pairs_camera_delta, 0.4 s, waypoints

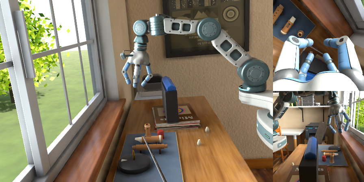R -1 -44 1263, -11 93 34, 11 -33 94, 50, tips 0 -34 157, 35 0 158, 0 35 158, -35 0 158. Base. Camera 536, -9 -97 -24

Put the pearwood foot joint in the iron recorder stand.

position x=+31 y=+92 z=-47 rotation rx=-3.5 ry=+0.3 rz=-8.6 grip=+1 thumb thumb_x=+0 thumb_y=+0 thumb_z=+0 index index_x=+0 index_y=+0 index_z=+0 middle middle_x=+0 middle_y=+0 middle_z=+0 ring ring_x=+0 ring_y=+0 ring_z=+0
